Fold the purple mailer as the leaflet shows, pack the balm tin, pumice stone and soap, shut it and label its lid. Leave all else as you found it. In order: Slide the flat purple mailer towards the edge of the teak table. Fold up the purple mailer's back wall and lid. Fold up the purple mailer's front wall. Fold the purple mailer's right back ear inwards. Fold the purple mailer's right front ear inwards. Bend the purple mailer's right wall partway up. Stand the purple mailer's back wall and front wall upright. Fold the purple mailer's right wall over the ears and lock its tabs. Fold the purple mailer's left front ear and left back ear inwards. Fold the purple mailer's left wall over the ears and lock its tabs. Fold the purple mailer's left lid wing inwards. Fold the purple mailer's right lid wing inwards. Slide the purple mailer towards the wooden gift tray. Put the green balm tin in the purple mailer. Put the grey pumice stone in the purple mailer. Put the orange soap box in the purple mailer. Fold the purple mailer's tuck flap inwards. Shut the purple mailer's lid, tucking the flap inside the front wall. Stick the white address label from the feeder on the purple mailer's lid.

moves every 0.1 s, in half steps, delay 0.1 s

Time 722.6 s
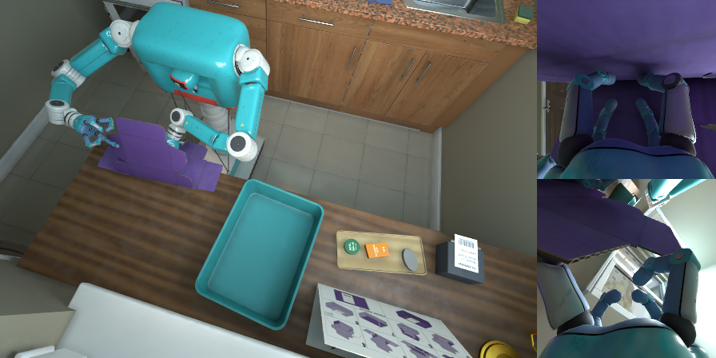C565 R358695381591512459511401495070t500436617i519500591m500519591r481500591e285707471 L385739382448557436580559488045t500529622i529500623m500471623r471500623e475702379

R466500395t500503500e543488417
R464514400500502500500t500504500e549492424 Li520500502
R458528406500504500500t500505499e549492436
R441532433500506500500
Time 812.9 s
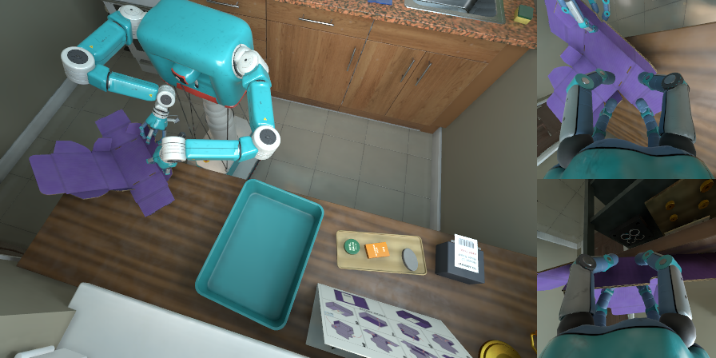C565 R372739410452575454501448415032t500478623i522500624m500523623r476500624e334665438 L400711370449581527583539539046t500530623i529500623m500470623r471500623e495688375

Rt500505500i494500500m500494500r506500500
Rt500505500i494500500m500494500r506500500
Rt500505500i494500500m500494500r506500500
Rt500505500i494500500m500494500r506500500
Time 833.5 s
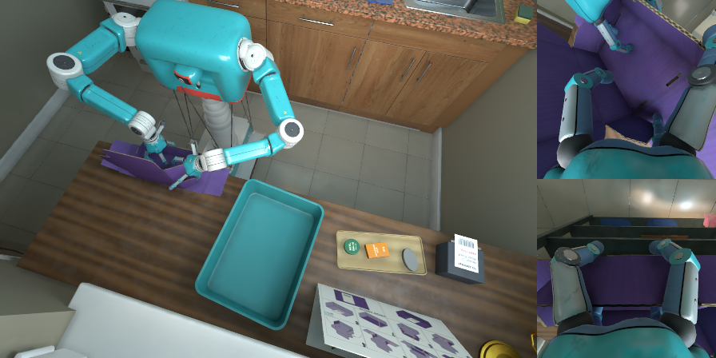C565 R386744394499600498550498413077t500453623i547500623m500543623r453500623e327663428 L412728370424563516530513595126t500596606i531500623m500408612r425500622e517703394

Rm500496501 Lt500502500m500507505r481500488
Rm500497501 Lt500505498r481500488
Rm500498501
Rm500499501 Lt500504497r481500487
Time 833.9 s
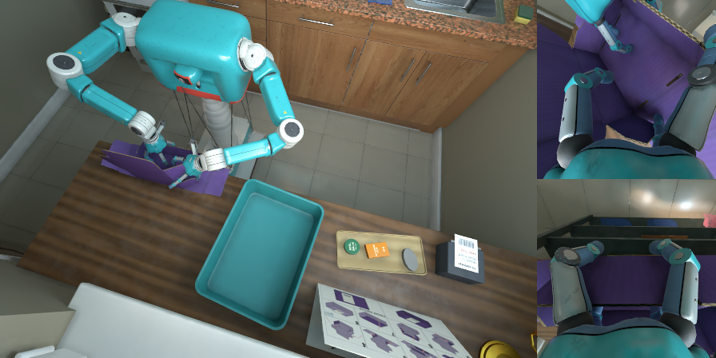C565 R386744394499600498550498414077t500453623i547500623m500543623r453500623e327663428 L412728370424563516530513594126t500598605i531500623m500414617r423500621e517703394

hold
Ri499500500m500500501r501500500 L503508499r481500487
Rm500501501
hold
Rm500502501
hold
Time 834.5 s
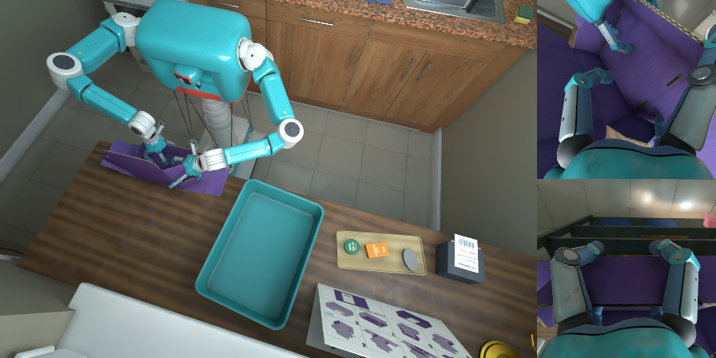C565 R386744394499600498550498413078t500453623i547500623m500544623r453500623e327663428 L412728370424563516530513594126t500600604i531500623m500414617r422500620e517703394

Rm500503502
hold
Rm500504502
L503510499
Rm500505502 L503512499
L503514499
hold
Rm500506501
L503514499t500496502r496500499
Lr497500499
Rm500507501 Lt500495502r497500499
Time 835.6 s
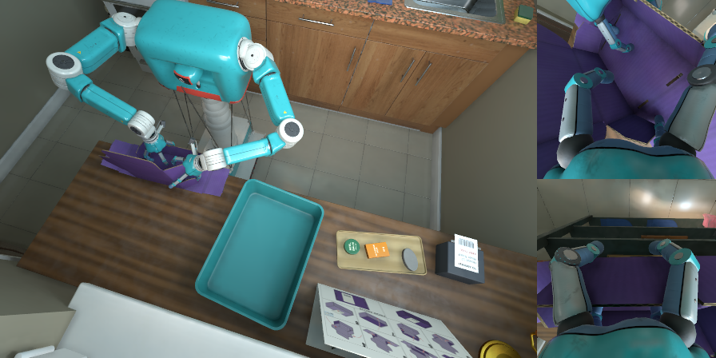C565 R386744394500600498550498413079t500453623i547500623m500545623r454500623e327663428 L412728370424564515530513594126t500599605i531500623m500414617r422500620e517703394

Lt500496502m500502501r493500497
Lt500499500m500503501r490500495
Rm500508501 Lt500502499m500503501r487500493
Lt500501501m500505503r493500496
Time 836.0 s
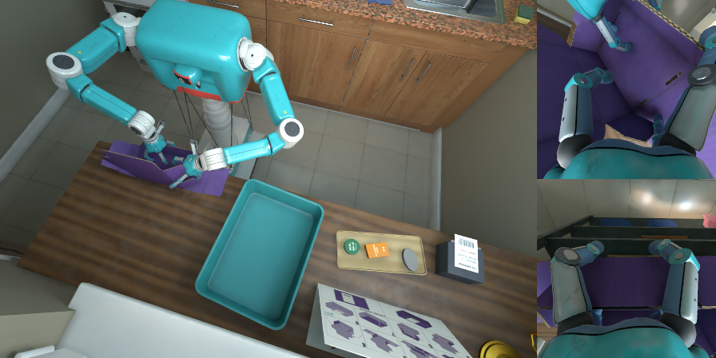C565 R385744394500600498550498413079t500453623i546500623m500545623r454500623e327663428 L413728370425564515530513595126t500595607i531500623m500417618r424500622e517703394

Rm500508501r500500501 Lt500498504m500508504r489500493
Rm500509501 Lt500495506m500511505r487500491
Lt500494507m500511505r485500490
Lt500491509r481500488
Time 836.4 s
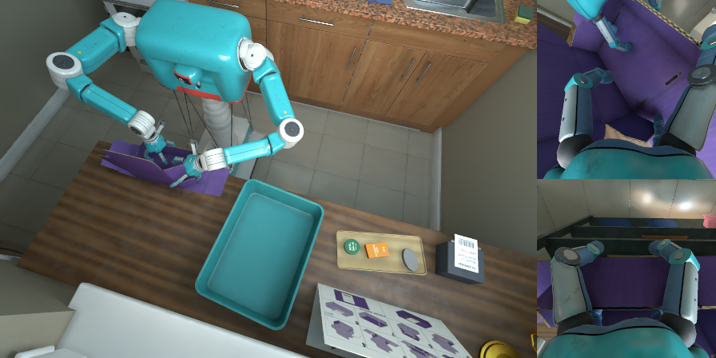C565 R385744394499600498550498413079t500453623i546500623m500545623r454500623e327663428 L413728370425564515530513594126t500597608i531500623m500423621r423500621e517703394

Rm500510501 Lt500487510m500504502r484500490
Lt500489508m500499500r487500493
hold
Rm500511501
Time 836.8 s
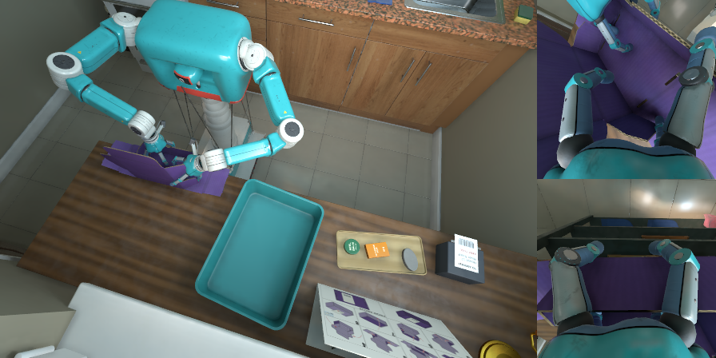C565 R385744394499600498550499413079t500453623i546500623m500545623r454500623e327663428 L413728370425564516531512594126t500593612i531500623m500426622r421500619e517703394

Rr499500500 Lt500504495m500496497r498500499
Lt500506493m500493496r496500498
Rm500512501 Lt500504494m500492494r494500497
Lt500499498m500492495r492500496
